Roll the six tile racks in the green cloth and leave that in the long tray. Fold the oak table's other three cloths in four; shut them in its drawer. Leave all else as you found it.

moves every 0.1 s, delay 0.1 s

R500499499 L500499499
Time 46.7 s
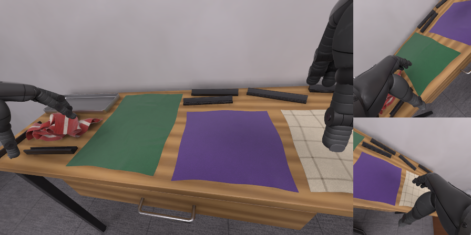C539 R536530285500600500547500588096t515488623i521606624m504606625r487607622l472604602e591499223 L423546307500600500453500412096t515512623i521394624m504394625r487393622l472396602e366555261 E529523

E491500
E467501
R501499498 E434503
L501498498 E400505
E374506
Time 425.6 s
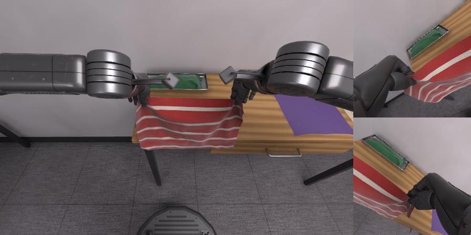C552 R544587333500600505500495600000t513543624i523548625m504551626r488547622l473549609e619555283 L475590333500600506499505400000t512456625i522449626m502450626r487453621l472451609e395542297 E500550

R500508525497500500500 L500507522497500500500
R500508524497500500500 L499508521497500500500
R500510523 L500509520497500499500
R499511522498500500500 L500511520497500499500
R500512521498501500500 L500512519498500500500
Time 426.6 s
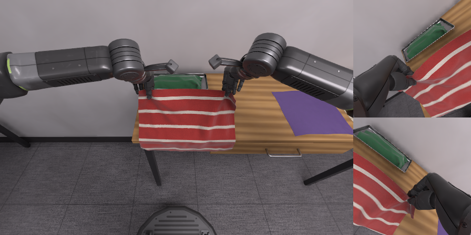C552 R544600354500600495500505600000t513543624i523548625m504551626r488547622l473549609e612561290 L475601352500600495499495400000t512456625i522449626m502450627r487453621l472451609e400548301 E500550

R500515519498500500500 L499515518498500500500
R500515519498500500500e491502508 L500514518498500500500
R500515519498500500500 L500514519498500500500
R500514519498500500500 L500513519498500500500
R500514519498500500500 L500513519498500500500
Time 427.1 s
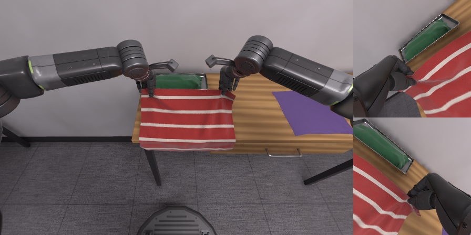C553 R544608365500600490500510600000t513543624i523548625m504551626r488547622l473549609e606563295 L475609362500600491499491400000t512456625i522449626m502450627r487453621l472451609e405552304 E500550

R500513519498500500500 L499514519498499500500
R500513520498500500500 L500513519498500500500e513505506
R500513520 L500513519498500500500e514504506
R500513519499501500500 L500512519498500500500
R499511516499501500500 L499510515
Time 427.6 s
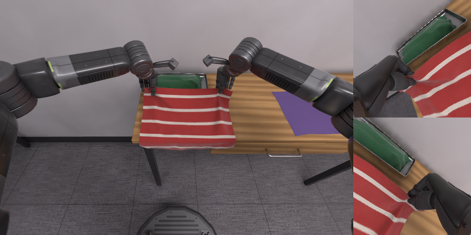C552 R544615374500599487500513599000t513543624i523548625m504551626r488547622l473549609e600566299 L475616372500599486500486401000t512456625i522449626m502450627r487453621l472451609e411555306 E500550

R499508511499500500500 L500507511
R499503506 L500503506500500500500
hold
hold
hold
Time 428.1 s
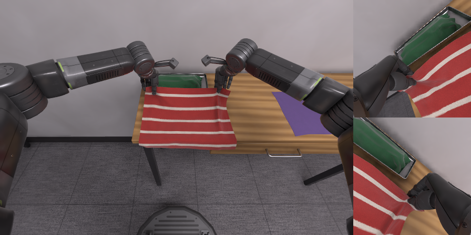C553 R544618378500599486500514599000t513543624i523548625m504551626r488547622l473549609e597567300 L475619375500599486500486401000t512456625i522449626m502450627r487453621l472451609e414557307 E500550

hold
L499499499
hold
hold
hold
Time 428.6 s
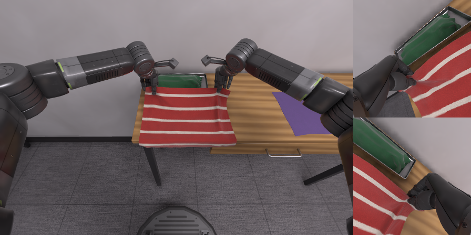C553 R544618378500599486500514599000t513543624i523548625m504551626r488547622l473549609e597567300 L475619375500599486500486401000t512456625i522449626m502450627r487453621l472451609e414557307 E500550

hold
hold
hold
hold
hold
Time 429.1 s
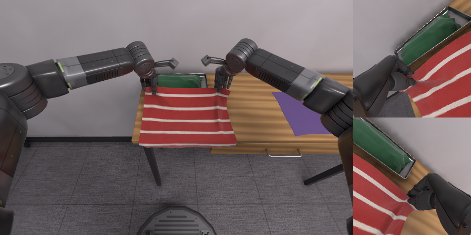C552 R544618378500599486500514599000t513543624i523548625m504551626r488547622l473549609e597567300 L475619375500599486500486401000t512456625i522449626m502450627r487453621l472451609e414557307 E500550

hold
hold
hold
hold
hold
